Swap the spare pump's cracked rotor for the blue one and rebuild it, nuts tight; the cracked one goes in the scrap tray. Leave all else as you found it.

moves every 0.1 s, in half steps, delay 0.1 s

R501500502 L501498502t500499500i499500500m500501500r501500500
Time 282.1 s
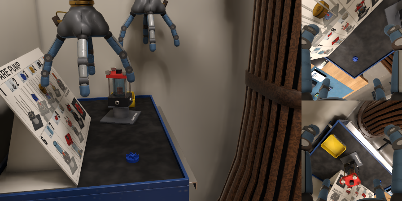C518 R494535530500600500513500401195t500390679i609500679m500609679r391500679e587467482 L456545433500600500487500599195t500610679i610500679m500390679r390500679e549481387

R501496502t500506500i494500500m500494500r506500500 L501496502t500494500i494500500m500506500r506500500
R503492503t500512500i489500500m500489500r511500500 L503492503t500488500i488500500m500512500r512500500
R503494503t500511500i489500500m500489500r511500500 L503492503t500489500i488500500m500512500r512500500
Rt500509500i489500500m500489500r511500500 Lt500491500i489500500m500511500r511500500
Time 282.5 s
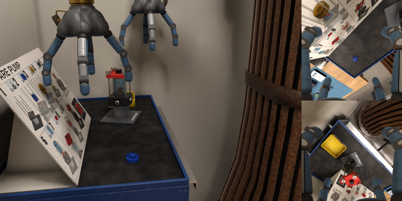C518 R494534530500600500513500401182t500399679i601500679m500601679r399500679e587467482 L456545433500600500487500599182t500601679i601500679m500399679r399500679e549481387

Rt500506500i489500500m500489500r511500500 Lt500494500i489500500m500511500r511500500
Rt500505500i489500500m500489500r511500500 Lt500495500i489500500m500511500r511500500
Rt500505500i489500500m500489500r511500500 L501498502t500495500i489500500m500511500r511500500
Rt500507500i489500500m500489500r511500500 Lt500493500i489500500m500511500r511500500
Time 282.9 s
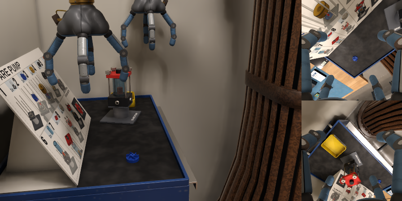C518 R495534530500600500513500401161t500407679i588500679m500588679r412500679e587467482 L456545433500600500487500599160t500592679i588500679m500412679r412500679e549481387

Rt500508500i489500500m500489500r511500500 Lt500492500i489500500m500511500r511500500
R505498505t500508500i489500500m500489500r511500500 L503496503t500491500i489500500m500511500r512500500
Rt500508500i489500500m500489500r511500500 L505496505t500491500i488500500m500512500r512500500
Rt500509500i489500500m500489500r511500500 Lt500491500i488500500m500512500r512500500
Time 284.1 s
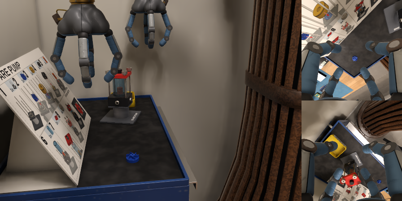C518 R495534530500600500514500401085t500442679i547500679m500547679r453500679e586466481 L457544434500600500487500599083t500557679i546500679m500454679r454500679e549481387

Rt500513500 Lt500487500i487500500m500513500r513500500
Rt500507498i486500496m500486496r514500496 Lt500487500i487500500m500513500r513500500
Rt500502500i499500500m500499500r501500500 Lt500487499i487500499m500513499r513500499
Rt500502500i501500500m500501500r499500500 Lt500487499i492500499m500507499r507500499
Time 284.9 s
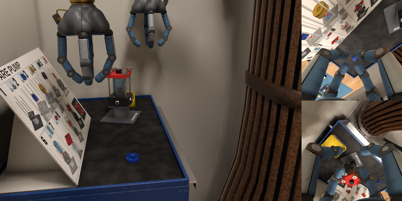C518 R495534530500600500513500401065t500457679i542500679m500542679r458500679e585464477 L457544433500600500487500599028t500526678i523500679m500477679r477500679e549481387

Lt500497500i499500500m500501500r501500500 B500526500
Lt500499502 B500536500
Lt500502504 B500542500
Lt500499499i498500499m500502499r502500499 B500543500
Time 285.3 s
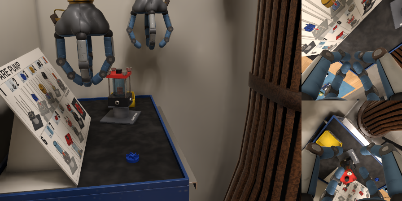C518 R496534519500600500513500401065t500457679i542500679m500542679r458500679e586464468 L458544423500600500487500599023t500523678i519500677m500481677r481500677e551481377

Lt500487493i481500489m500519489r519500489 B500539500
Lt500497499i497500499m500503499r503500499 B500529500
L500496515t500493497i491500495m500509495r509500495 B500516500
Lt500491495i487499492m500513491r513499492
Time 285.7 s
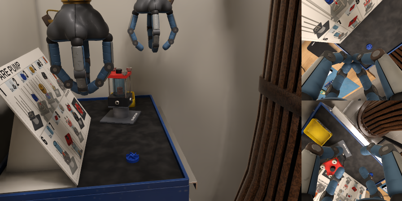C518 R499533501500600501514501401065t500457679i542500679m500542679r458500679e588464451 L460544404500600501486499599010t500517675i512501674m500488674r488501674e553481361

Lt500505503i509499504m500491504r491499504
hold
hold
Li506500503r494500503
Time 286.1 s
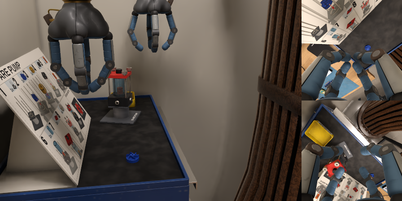C518 R498534505500600500513500401065t500457679i542500679m500542679r458500679e588464451 L460544409500600500487500599019t500521678i518500677m500481677r482500677e552481360

hold
hold
hold
hold
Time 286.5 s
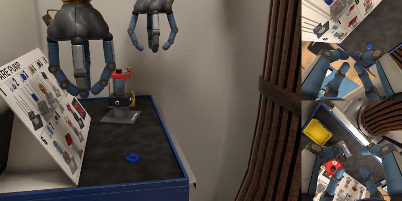C518 R499533502500600501514500401065t500457679i542500679m500542679r458500679e589464450 L460544405500600500486500599024t500522679i522500679m500479678r478500679e553481360

hold
R494498507502490499500 L503498505
R487496503507480498500
R480496507514466495500e498532539
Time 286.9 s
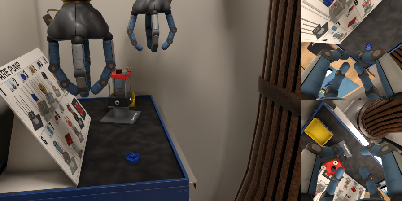C518 R497533503501600502519502402065t500457679i542500679m500542679r458500679e588465451 L460544406500600500487500599024t500522679i522500679m500479678r478500679e553481360

R472496513519454493500e492544554
R467494524526444486500e485556571
R466494532534440480500e480560584
R469490546542438476500e475558593
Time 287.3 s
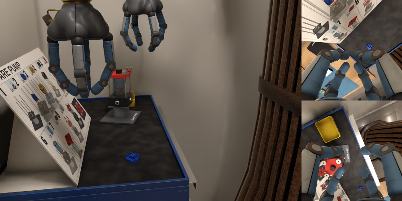C518 R491532507505598521554515417066t500457679i542500679m500542679r458500679e587474463 L460544406500600500487500599024t500522679i522500679m500479678r478500679e553481360

R475488555547440471500e473554594
R478482558556446469500e473540578
R480474561564454472500e480524551
R480464559568462477500e488516536
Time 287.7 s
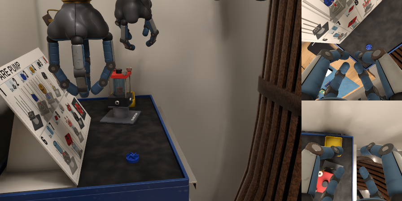C518 R485528520509580560587523456066t500457679i542500679m500542679r458500679e583485482 L460544406500600500487500599024t500522679i522500679m500479678r478500679e553481360

R476458551574466485500e499510529
R468450541577470500500e504512538
R461444529575470514500e505516551 L501498502
R455442513569470529500
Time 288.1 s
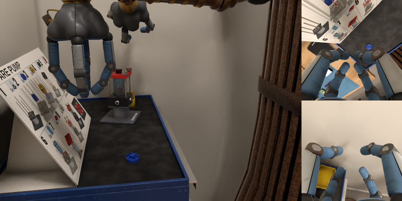C518 R477516531494535593595531494066t500457679i542500679m500542679r458500679e583488490 L460544406500600500487500599024t500522679i522500679m500479678r478500679e553481359

R453442498561466541500
R457448484547464548500
R462458473535464549500
R470470473524470542500
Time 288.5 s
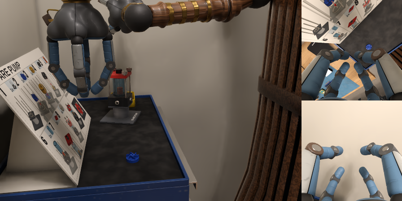C518 R466503529467489594578552534066t500457679i542500679m500542679r458500679e584491501 L460544406500600500487500599024t500522679i522500679m500479678r478500679e553481359

R479478480516476531500
R490488491508486517500
hold
hold
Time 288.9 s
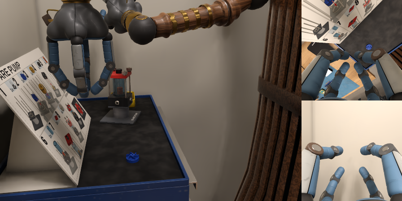C518 R461498524458472586561561550066t500457679i542500679m500542679r458500679e584492505 L460544406500600500487500599024t500522679i522500679m500479678r478500679e553481359

hold
hold
L504498501
hold
hold
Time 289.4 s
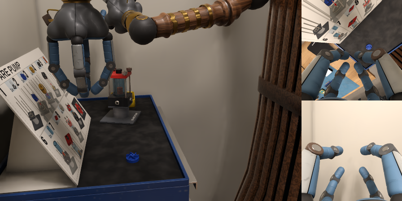C518 R461498525458472586561561550066t500457679i542500679m500542679r458500679e584492505 L460544406500600500487500599024t500522679i522500679m500479678r478500679e553481359

hold
R494492492501488513500
R487486480499476527500
R485484471497468532500e497504526
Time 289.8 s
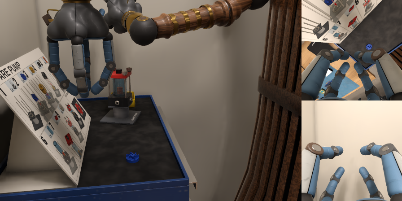C518 R459497522453468582551567555066t500457679i542500679m500542679r458500679e584492507 L460544406500600500487500599024t500522679i522500679m500479678r478500679e553481359

R484484469497466534500e494506531
R482484466496462538500
R480484457486450546500 L503500503501502498500
R481484449476440550500 L505498505503504495500
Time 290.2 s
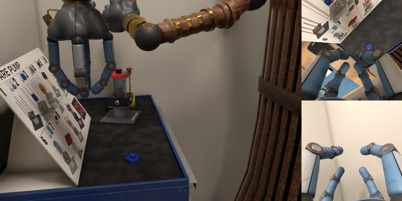C518 R455493515443457570517577561066t500457679i542500679m500542679r458500679e584493511 L460544406500600500487500599024t500522679i522500679m500479678r478500679e553481359

R486490453466438549500 L509498513509510490500
R490494460457438544500 L515496521512518485500
R496500468450438538500 L520492532520530479500
R500502475446440533500 L523484546530540473500
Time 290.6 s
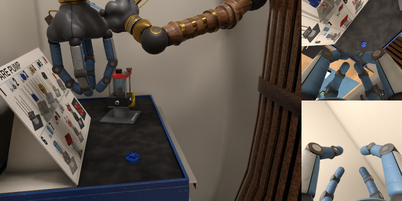C518 R451491503430452553464588532066t500457679i542500679m500542679r458500679e586493515 L463544409510599507497493600024t500522679i522500679m500479678r478500679e550480359

R504506486440444530500 L524472558540550474500e441472495
R509512496433448526500 L521464568549560478500e433464488
R511516507428454522500 L518458573554566483500e426456482
R515518514425458517500 L515454574556568492500e423450479
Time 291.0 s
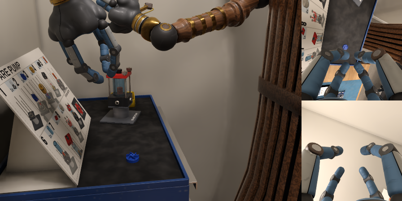C518 R452494500420459544444577471066t500457679i542500679m500542679r458500679e593491520 L468538423535590527532461586024t500522679i522500679m500478678r478500679e539475358

R519520524422462514500 L511454573557568503500e434456491
R523522531420468512500 L507458574557566511500e449474513
R525524538417474509500 L507464574555566519500e458486526
R529528545415480508500 L505472574551566526500e463490529
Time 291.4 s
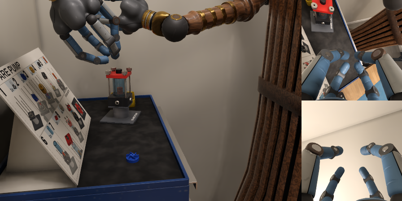C518 R455499505412475541452537420066t500457679i542500679m500542679r458500679e603488525 L470528439550577540568437537024t500522679i522500679m500478678r478500679e525466356

R534530551414486506500 L502482571547566531500e465492530
R537532554413492501500 L502490571544566537500e469492529
R541532555413498499500 L500500568540566544500e474492526
R545534556416504498500 L501506565535566547500e477492523
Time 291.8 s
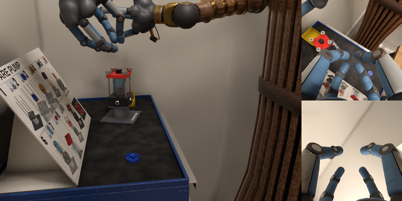C518 R463508518409503541460469414066t500457679i542500679m500542679r458500679e620480530 L470525456551577539586459469024t500522679i522500679m500478678r478500679e516464364

R550536555419510495500 L502512563530564550500e478494521
R552536551423516494500 L500516562525564552500e478492519
R552536545432518492500 L498520562520566555500e478490519
R552538539441518488500 L498520560516566556500e479490515
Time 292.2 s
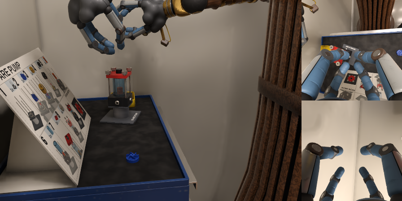C518 R472516528413528540453432444066t500457679i542500679m500542679r458500679e630474529 L470528468540585533570495429024t500522679i522500679m500478678r478500679e513463368

R552542537448520486500 L498520560512564557500e480488513
R555546535451522483500 L498518560509564558500
R560550533454524479500 L501514565505564559500
R567556528457526474500 L505510568500558560500
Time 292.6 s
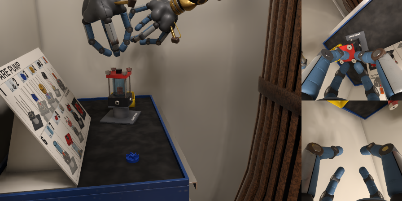C518 R484526536423552537439423483066t500457679i542500679m500542679r458500679e638468528 L468533481516595527522523405024t500522679i522500679m500478678r478500679e508460371

R572568526461526469500 L506506576498546562500
R581578524462524463500 L507502574494524552500
R589588522464522457500 L500504554489480524500
R594594519468518450500 L494508529488440497500e504524571
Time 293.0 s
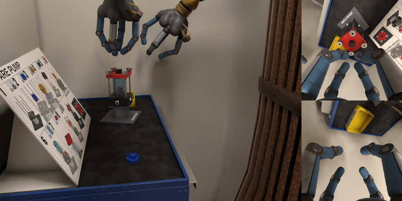C518 R501543541446578530422439517066t500457679i542500679m500542679r458500679e641465530 L468535497485596522488521403024t500522679i522500679m500478678r478500679e503458379

R595598515469510446500 L494508507489422480500e509524567
R593592508469506446500 L498508491488422476500e512522557
R582578503474502450500 L506504487490434477500e508516546
R566558501478498459500 L509500488491448481500e505508535
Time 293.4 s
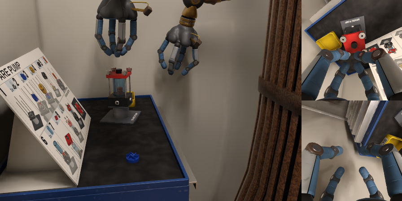C518 R523564543481597512408478534066t500457679i542500679m500542679r458500679e638468535 L467537498491599506543509410024t500522679i522500679m500478678r478500679e505463393

R548538498483496471500 L509498490493464486500
R530522498488498482500 L508498492496480491500
R515510498494498490500 L507498496497492497500
R506502500 L505498497498498499500
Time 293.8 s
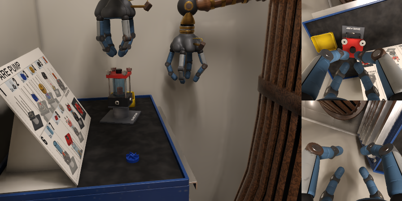C518 R532572543499600500406499533066t500457679i542500679m500542679r458500679e633471538 L468537496500600500564500423024t500522679i522500679m500478678r478500679e506465399

hold
hold
hold
hold
R502498494 L501498496
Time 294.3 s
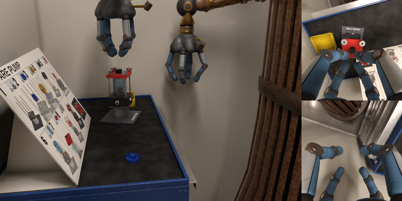C518 R532572543500600500405500533066t500457679i542500679m500542679r458500679e632472539 L468537496500600500564499423024t500522679i522500679m500478678r478500679e506465399

R502498492
hold
L503500497
hold
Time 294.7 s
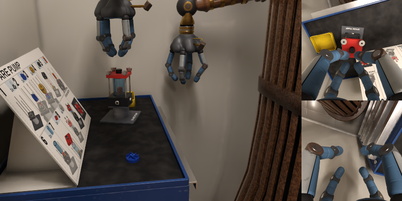C518 R532572542500600500405500533066t500457679i542500679m500542679r458500679e632472539 L468537496500600500564500423024t500522679i522500679m500478678r478500679e506465399

hold
L506500493502542501500
L509502490502586501500e468470479
L508502486500602500500e461458477
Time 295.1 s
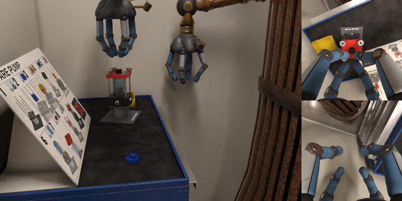C518 R532572543500600500405500533066t500457679i542500679m500542679r458500679e632472539 L469537495500600500545500411024t500522679i522500679m500478678r478500679e505464398

L510502486500604500500e462456481
L511504489500606500500e463456484
L511504489500608500500e464456486
L510502486500606500500e466454487
